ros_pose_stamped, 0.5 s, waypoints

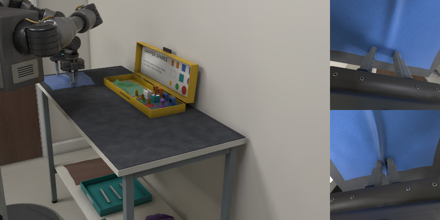R 524 62 813, 0 0 -100, 88 -48 0, 13. L 616 234 818, 0 0 -100, -88 48 0, 40. Base. Camera -895 -1349 1436, 80 48 -36, 53 -85 2
right_pose: {position: {x: 0.5244, y: 0.0622, z: 0.8132}, orientation: {x: 0.860, y: 0.511, z: 0.000, w: 0.001}}
right_gripper: {position: 0.0131}
left_pose: {position: {x: 0.6163, y: 0.2338, z: 0.8178}, orientation: {x: -0.511, y: 0.860, z: 0.000, w: 0.000}}
left_gripper: {position: 0.0396}
base: {forward: 0.0000, left: 0.0000, turn_left: 0.000}

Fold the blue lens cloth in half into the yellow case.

right_pose: {position: {x: 0.5248, y: 0.0618, z: 0.8120}, orientation: {x: 0.860, y: 0.511, z: 0.000, w: 0.000}}
right_gripper: {position: 0.0000}
left_pose: {position: {x: 0.6166, y: 0.2339, z: 0.8176}, orientation: {x: -0.511, y: 0.860, z: 0.000, w: -0.001}}
left_gripper: {position: 0.0546}
